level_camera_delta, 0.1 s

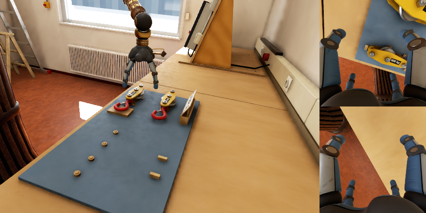R -423 163 -4, 1 100 -1, 2 -1 -100, 195, tips 0 -110 179, 109 0 179, 0 109 179, -109 0 179. L -70 364 976, 0 100 0, 75 0 -66, 195, tips 0 107 179, 108 0 179, 0 -108 179, -108 0 179. Base. Camera 1416, 4 47 88, 100 -8 0

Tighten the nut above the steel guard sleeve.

R500500500i500500500m500500500 L500500500500487500479t500488500i488500500m500511500r512500500 B500500500
